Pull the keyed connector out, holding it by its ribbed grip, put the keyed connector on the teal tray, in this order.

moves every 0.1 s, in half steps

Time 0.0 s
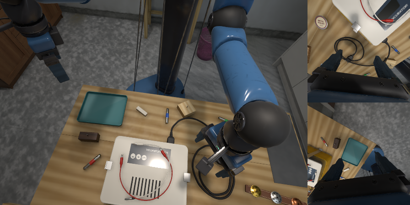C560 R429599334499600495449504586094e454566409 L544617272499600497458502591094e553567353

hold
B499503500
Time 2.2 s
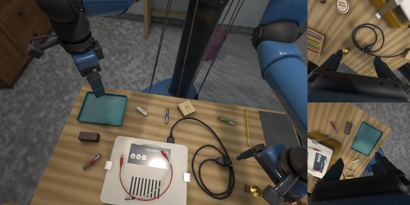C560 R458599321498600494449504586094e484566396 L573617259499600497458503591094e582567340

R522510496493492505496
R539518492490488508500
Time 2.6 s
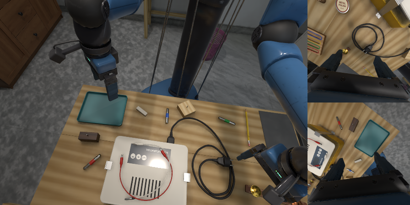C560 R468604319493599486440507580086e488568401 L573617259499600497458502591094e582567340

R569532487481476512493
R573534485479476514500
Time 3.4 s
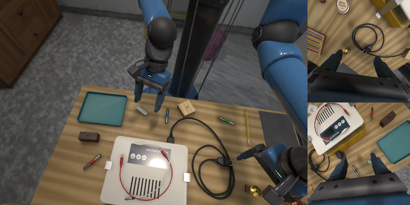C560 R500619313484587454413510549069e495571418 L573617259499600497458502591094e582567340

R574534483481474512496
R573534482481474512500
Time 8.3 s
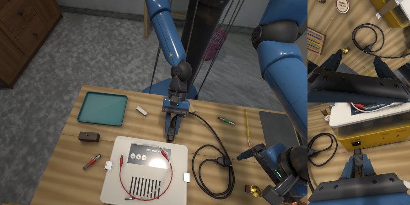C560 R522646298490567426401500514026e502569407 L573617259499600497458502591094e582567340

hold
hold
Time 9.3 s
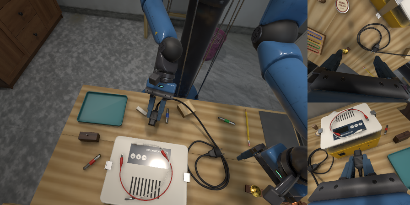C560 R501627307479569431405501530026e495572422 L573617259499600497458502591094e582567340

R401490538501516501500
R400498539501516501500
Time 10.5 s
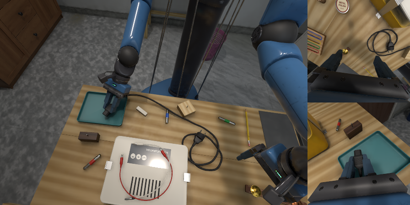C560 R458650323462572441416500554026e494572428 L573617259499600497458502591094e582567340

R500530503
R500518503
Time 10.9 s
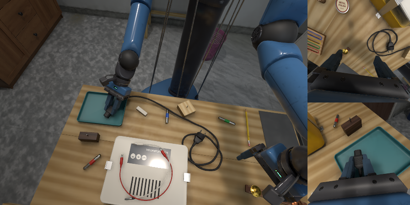C560 R458654324463572441416500554026e494572426 L573617259499600497458503591094e582567340

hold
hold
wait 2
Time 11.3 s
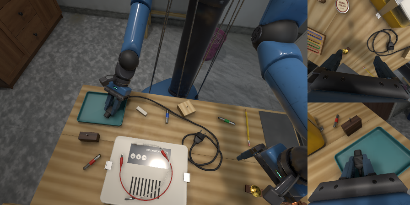C560 R458654324463572441416500554026e494572426 L573617259499600497458502591094e582567340

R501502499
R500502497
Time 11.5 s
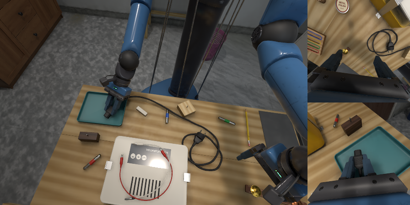C560 R458654323462572441416500554026e494572426 L573617259499600497458502591094e582567340

hold
hold
hold
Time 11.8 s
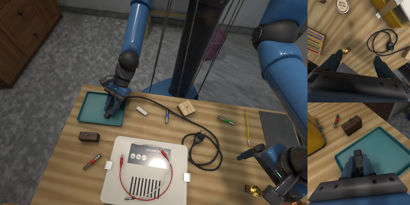C560 R458654323462572441416500554026e494572425 L573617259499600497458502591094e582567340

R500500500500502500512
hold
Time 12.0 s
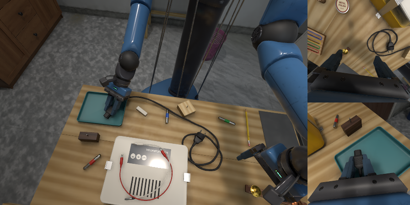C560 R458654323462572442416500555026e494572425 L573617259499600497458502591094e582567340

hold
hold
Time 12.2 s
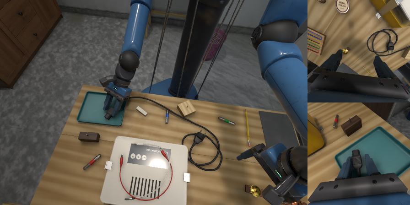C560 R458654323462572442416500555038e494572425 L573617259499600497458502591094e582567340

hold
hold
R500494503500498500503
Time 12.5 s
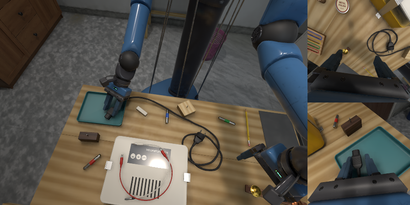C560 R458654323462572442416500555038e494572425 L573617259499600497458502591094e582567340

R502482504
R503466506500500500506
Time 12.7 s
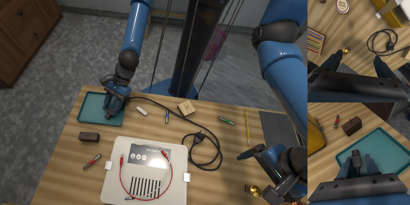C560 R458653324462572442416500554041e494572427 L573617259499600497458502591094e582567340

R505452507
R506440511500500500510
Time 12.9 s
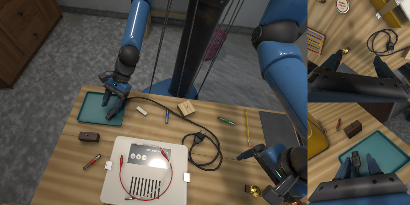C560 R458647324462572442416500554047e495572430 L573617259499600497458502591094e582567340

R512430516
R512428519500500500507
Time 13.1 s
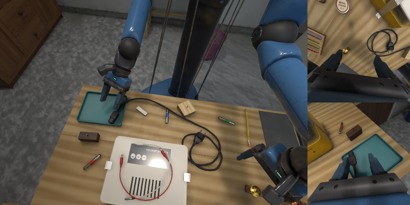C560 R460640326462572442416500554057e496571435 L573617259499600497458502591094e582567340

R511438518
R509452514
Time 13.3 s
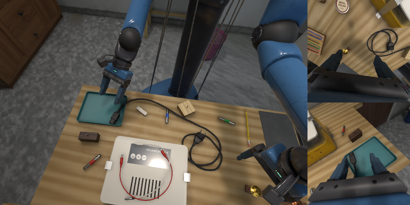C560 R461633328463572442416500554064e496571439 L573617259499600497458502591094e582567340

R506468508
R503482506
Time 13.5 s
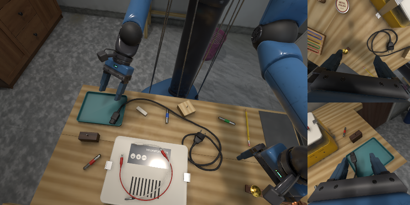C560 R462629330462572442416500554064e496570441 L573617259499600497458502591094e582567340

hold
R500498500500500500503
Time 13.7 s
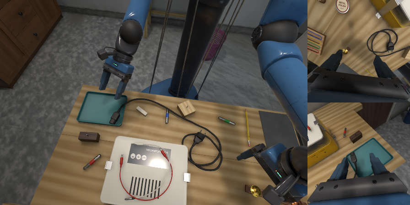C560 R462628330462572442416500554064e496570442 L573617259499600497458502591094e582567340

hold
hold
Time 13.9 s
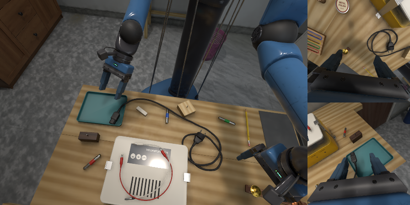C560 R462628330463572442416500554067e496570442 L573617259499600497458502591094e582567340

hold
hold
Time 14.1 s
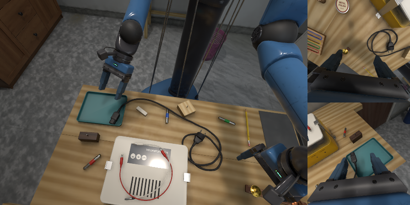C560 R462628330462572442416500554067e496570441 L573617259499600497458502591094e582567340

hold
hold
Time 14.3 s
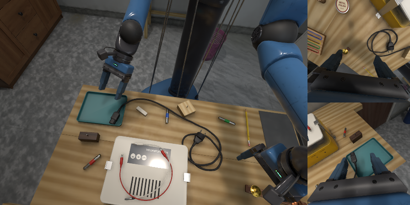C560 R462628330462572442416500554067e496570441 L573617259499600497458502591094e582567340

hold
R500500500
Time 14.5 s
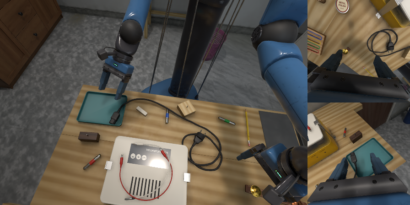C560 R462628330462572442416500554067e496570441 L573617259499600497458502591094e582567340

hold
hold
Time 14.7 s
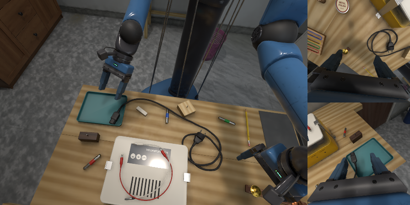C560 R462628330462572442416500554067e496570441 L573617259499600497458502591094e582567340

done
